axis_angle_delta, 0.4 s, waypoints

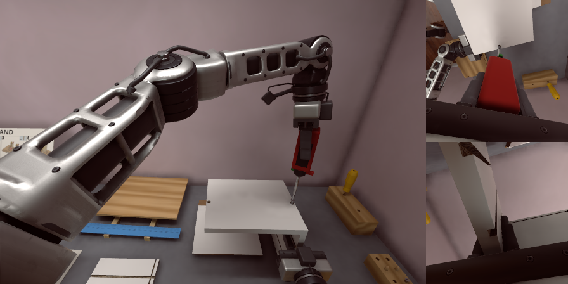R 542 44 901, 87 50 2, -50 87 0, 15. L 563 54 1158, 0 -18 -98, 100 4 0, 42. Base. Head 31 27. Camera 117 48 1370, 77 46 -45, 52 -86 0

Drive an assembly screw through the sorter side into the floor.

right position: 0.0 0.0 -0.1; rotation: 0.31 0.77 0.56 0.9; gripper: 0.0
left position: 0.1 -0.1 -1.0; rotation: 0.26 -0.03 -0.97 1.8; gripper: 3.2
base: 0.0 0.0 0.0
